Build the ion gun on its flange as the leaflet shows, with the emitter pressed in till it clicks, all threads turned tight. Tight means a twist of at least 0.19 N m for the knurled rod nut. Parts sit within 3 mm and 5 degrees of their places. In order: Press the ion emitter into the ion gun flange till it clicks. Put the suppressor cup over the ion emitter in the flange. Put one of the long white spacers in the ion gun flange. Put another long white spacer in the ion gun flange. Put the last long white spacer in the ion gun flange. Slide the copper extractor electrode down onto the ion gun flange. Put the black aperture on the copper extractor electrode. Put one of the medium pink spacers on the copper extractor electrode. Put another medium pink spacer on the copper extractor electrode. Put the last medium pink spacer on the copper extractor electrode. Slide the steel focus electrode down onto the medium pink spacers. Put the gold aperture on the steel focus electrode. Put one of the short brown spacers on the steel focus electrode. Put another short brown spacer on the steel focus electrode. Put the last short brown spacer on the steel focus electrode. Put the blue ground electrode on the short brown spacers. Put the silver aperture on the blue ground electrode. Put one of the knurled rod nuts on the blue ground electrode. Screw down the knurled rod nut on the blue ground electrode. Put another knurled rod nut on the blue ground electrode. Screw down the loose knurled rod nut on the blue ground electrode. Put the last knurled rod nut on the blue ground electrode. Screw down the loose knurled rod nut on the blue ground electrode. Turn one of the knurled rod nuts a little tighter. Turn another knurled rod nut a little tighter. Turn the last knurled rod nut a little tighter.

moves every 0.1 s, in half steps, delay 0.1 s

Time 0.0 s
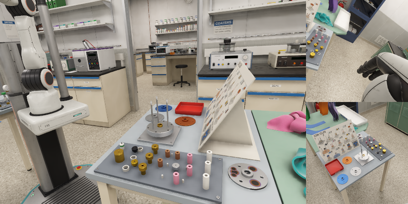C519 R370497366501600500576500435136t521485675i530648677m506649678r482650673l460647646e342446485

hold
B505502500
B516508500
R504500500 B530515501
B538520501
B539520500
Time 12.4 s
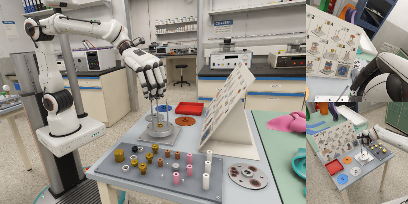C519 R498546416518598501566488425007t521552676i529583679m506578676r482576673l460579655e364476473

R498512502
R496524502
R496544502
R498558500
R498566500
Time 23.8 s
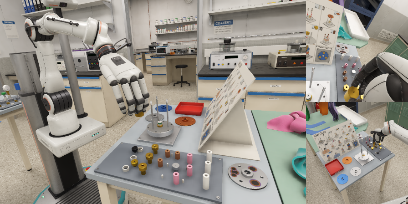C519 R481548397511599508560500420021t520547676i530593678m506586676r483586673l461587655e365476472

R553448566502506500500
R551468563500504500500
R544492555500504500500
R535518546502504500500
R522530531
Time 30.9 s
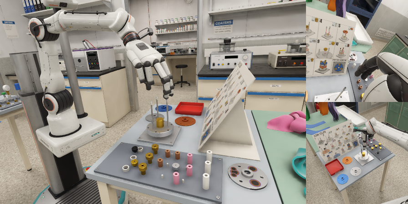C519 R499540414512599508554500416112t522501677i534632678m508637678r486557594l470555585e372476470

R535504453496502502500t500513500i500488500m501488500
R537514451496502502500t500510500i500488500m501488500
R537516449496502500500t500509500i500488500m500488500
R537518449496502500500t500509500i500488500m500488500
R535516451494502500500t500509500i500488500m500488500
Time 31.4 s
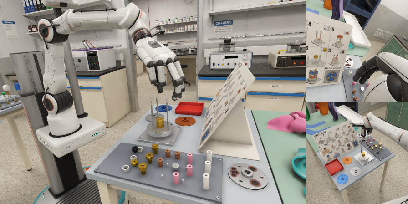C519 R509541401508600505553500415076t522518677i534612678m509617678r486557594l470555585e386479463

R535516451494502500500t500509500i500488500m500488500
R535520453496502500500t500509500i500488500m500488500
R531530458496502500500t500510500i500488500m500487500
R527538460496502500500t500511500i500489500m500487500
R525542462496502500500t500511500i500494500m500488500
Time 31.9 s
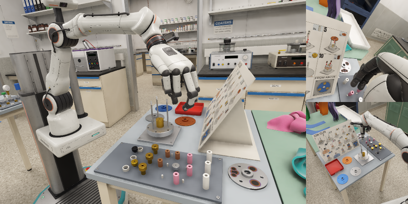C519 R519548388506600502552499414041t522532677i534592678m509597678r486557594l470555585e400485456

R526542464496502500500t500512500i500497500m500494500
R528544464t500502499i500498499m500498499r500500499
R528544464496500498500t500506498i499495499m500495498r500500497l501500498
R526542464494502500500t500501500i500499500m500499500r500500499l501500500
R526542464t500508498i499498499m500497499r500500499l500500499
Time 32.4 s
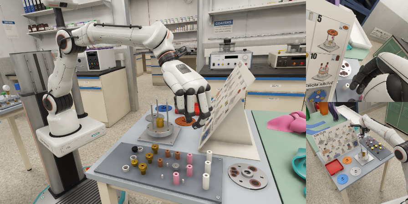C519 R527560377504600500551498414019t522545676i534584678m509586677r486557593l470555584e410493449

R527544462496502500500t501512497i499496498m499496498r500501496l500500497
R526542464t500500501i500502501m500501501r500500501l500500501
R520532473t500497501i501502501m500501501r500500502l501500501
R513522479496500498500t499493502i501504501m500504501l500500502
R505510490m500502500r500500501
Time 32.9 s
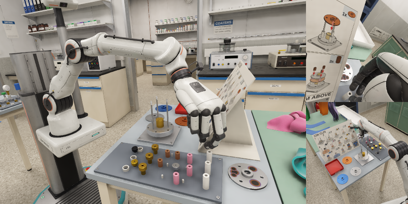C519 R534572367502600497550497413012t522550676i533584678m509584677r486557593l470555584e420503443

hold
hold
R498498500500500500500l501500500
R498498500
R498504500
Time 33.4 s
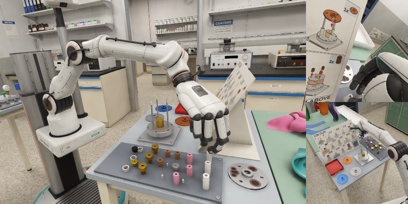C519 R535573366503600496550495413017t521547676i534585678m509586677r486557594l469555584e421504443

R498516500
R498528500
R498528500
R498518500
R496506500
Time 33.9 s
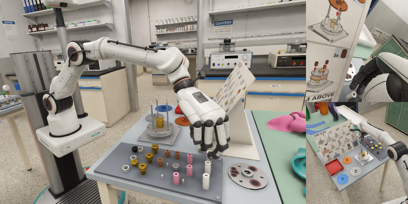C519 R536579366502600496550495413017t521547676i534585678m509586677r486557594l470555584e422505442

hold
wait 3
Rt500502500i500498500m500498500
Rt500504500i500496500m500496500
Rt500504500
Rt500504500i500496500m500496500
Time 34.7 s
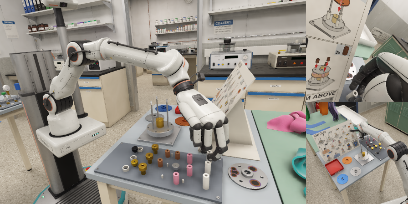C519 R535580366503600496550495413013t521549676i534583678m509584677r486557594l470555584e422505442

Rt500504500i500496500m500496500
Rt500499500i500501500m500496500
Rt500502500i499499500m500500499
R498498500t501507498i499497499m500499499r500500498l500500498
Rt501510497i499495499m500498499r500500496l501500496
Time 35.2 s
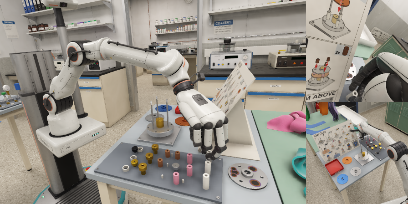C519 R535580366503600496550495413009t521551677i534581678m509579678r486557594l470555584e422505442

Rt500507497m500498499r500500496
Rt500507498i499495498m500497499r500500496l501501496
Rr500500496l501501496
Rr500501496
Rt500508498r500501496l500501497
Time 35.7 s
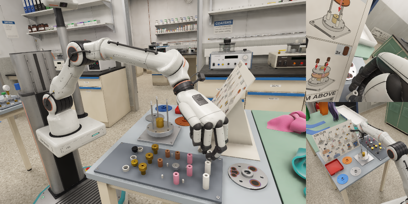C519 R536580366503600496550495413005t522553676i534580678m509579677r486557588l470556579e422505442

Rm500497499r499501496l500501497
Rr499501496l500501497
Rt501508497i499495498l500501497
Rt501509497r500502498l500501498
R496496500m499496498r500502498l500501498
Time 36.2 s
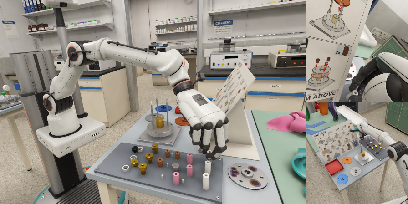C519 R536580366503600496550495413005t522554676i534580678m509579677r486558582l470558574e422505442

Rl500501499
Ri499494498r499502499
hold
Rt500509497
R498490500t500510497
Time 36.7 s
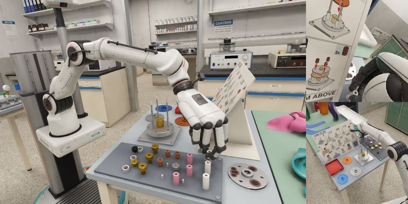C519 R535580366503600496550495413004t522554676i534580678m508579677r485561580l469559572e421504442

R498478500
R494462504t501510497
R485448513
R470440528
R453444545500502500500
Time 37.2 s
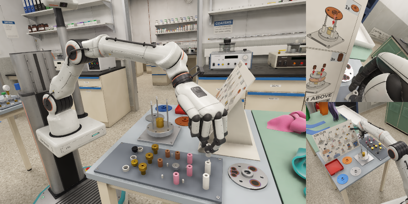C519 R534573367503600496550495413004t521554676i534580678m508579677r485561580l469559572e420502444

R442450558
R436450563
R436448563502502502500
R436450563502504502500
R436450563
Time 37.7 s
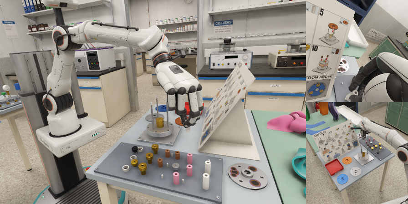C519 R520558382504600495548494413004t521554676i534580677m508579677r485561580l469559572e403487455

R436450565502502504500
R434448565502502504500
R436448565
R438452561502502502500
R440458558
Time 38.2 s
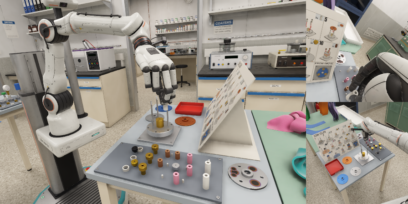C519 R503545400504600495546494412004t521554676i534580678m508579677r485561580l469559572e383478466

R449470548502502504500
R466486534
R479498520
hold
hold
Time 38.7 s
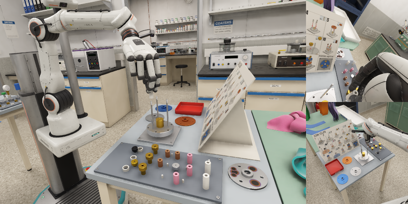C519 R492538411503600495545494411004t521554676i534580677m508579677r485561580l469559572e371476471

hold
hold
hold
R498500500
R498504502498500500500
R498508502
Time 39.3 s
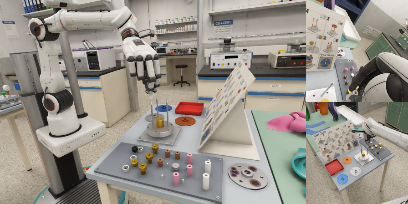C519 R492539412502600496545495411004t521554676i534580678m508579677r485561580l469559572e371476471

R498508502498500502500
R498506500
R498506500498500500500
R498508500
R498506500
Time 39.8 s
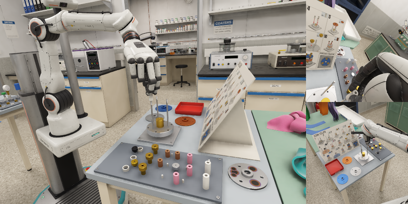C519 R492541412501600494545494411004t521554676i534580678m508579677r485561580l469559572e372476471

hold
hold
hold
R498510500
R496524500
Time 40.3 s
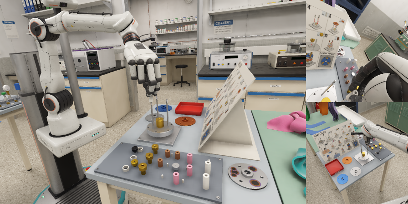C519 R492542412502600494545494411004t521554676i534580678m508579677r485561580l469559572e372476471

R498546500
R498562498
R498572500
R498574500
R498570500
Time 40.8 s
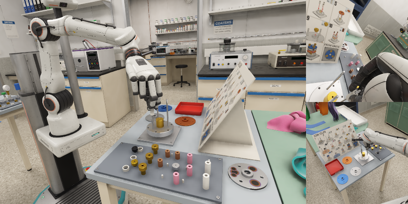C519 R492558412501600494545494411004t521554676i534580677m508579677r485561580l469559572e373476470

R496564500
R496548500
R498526500
R498508500
R498502500
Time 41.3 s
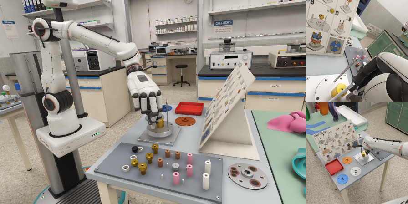C519 R492571412501600493545494411004t521554676i534580677m508579677r485561580l469559572e377477469

hold
hold
Rt500505499i499497499m500498499
R498500498t499500500i500499500m500499500
Rt500499500i500501500m500501500
R498500500t500499500i500502500m500502500
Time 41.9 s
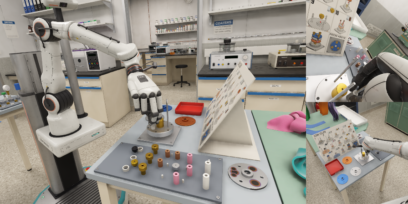C519 R492572411501600493545493411006t521553676i534580678m508579677r485561580l469559572e377477469

Rt500498500i500503500m500503500
Rt500498500i500503500m500503500
hold
Rt500498500m500502500r500499502l501498504
R498496500t500498500i500501500r500497509l500498504
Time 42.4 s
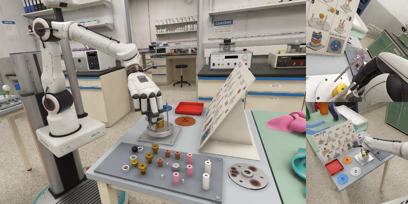C519 R492572412501600493545493411012t521550676i534584678m508583677r485561580l469559572e377477469

R498484500m501502500r500499507l501497508
R498468500t501499500r500499503l501499505
R498440498r500500503l501500504
R498414498t500499500l501500502
R498400500r500500503l500500502
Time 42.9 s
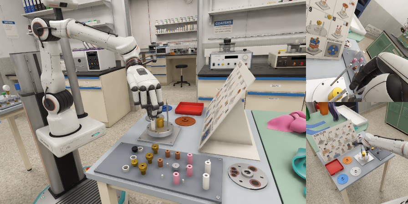C519 R492562412502600493545493411016t522548676i534585678m509585677r486558588l469557581e375477470

R498400498r500500503l500500502
R503414490502496500500r500500503l500500502
R511432481502492500500
R520460467500486500500r500499502l501499501
R529484454500480500500l501499501
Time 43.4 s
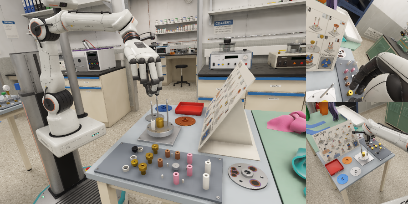C519 R494540409502600494549494413016t521548676i534585678m509585677r486558593l469556584e372476470

R536514441500476500500
R541536433500472498500
R545548427500468496500
R547550421500466496500
R549550420500468496500
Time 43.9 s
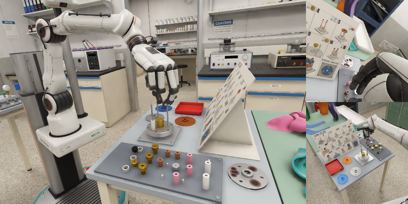C519 R505547392502600496571496429016t521548676i534585678m509585677r486557594l470555585e383479463

R549552420500468496500
R547552423500468496500
R547552423500468496500
R549552422502468496500
R549552422502468494500
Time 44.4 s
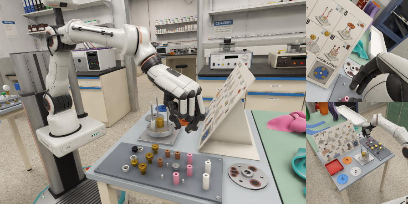C519 R519561371502600498590497456016t521548676i534585678m509585677r486557594l470555585e401489446

R545548427500470494500
R540542435500474496500
R529532454500482496500
R518520473500490496500
R507506485500496496500
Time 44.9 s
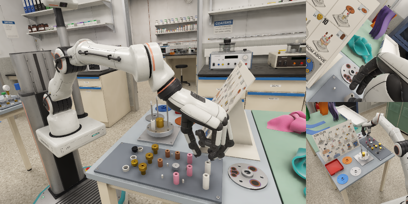C519 R530572355504600500598496478016t521548676i534585678m509585677r486557594l470555585e416509427

hold
hold
R498500502500500500500
hold
hold
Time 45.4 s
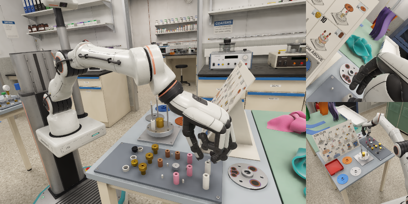C519 R531573354505600500598495480016t521548676i534585678m509585677r486557594l470555585e417512424

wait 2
R498512500
R498524500
R498530500
R498524500
R498514502
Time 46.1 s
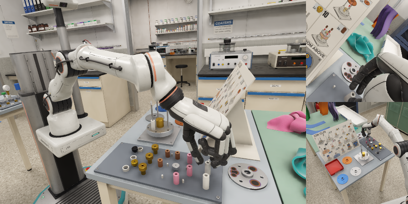C519 R531577354505600500598495480016t521548676i534585678m509585677r486557594l470555585e417513424

hold
hold
hold
Rt500502500i500498500m500498500
Rt500504500i500496500m500496500
Rt500504500
